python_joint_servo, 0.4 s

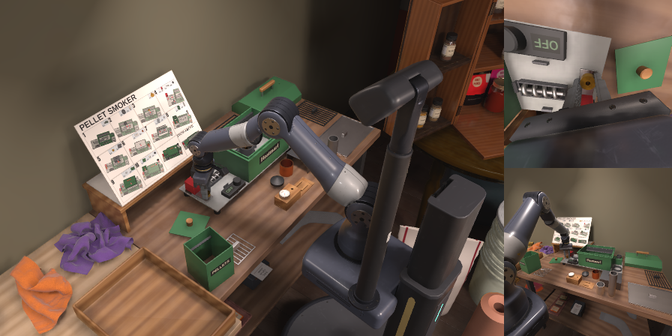R joints -17 58 62 0 60 165, 604 169 62, 0 0 -100, -54 84 0, 26. Torso joints 507. Base. Camera -396 919 1278, 53 -52 -66, -71 -71 -1
arm.servo_j([-0.300, 1.012, 1.083, 0.002, 1.047, 2.873])
arm.gripper.move(0.026)
torso.move(0.507)
base.move(0.000, 0.000, 0.000)

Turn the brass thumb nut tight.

arm.servo_j([-0.301, 1.013, 1.080, 0.001, 1.050, 2.873])
arm.gripper.move(0.041)
